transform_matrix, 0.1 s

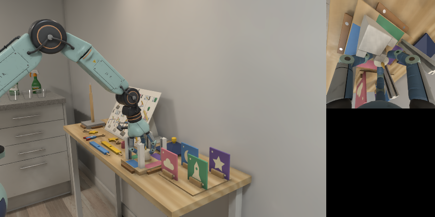R 448 390 59, 20 19 -96, 70 66 28, 37, tips 0 -27 146, 23 13 146, -23 13 146. Base. Camera 673 -621 462, -14 97 -21, 99 14 -2
matrix: -0.685 0.699 0.204 0.448 0.728 0.658 0.191 0.390 -0.001 0.279 -0.960 0.059; gripper: 0.037; thumb: 0.000 -0.027 0.146; index: 0.023 0.013 0.146; middle: -0.023 0.013 0.146
base: 0.000 0.000 0.000

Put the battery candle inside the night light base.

matrix: -0.679 0.706 0.201 0.449 0.734 0.654 0.182 0.389 -0.003 0.271 -0.963 0.083; gripper: 0.051; thumb: 0.000 -0.033 0.146; index: 0.029 0.017 0.146; middle: -0.029 0.017 0.146
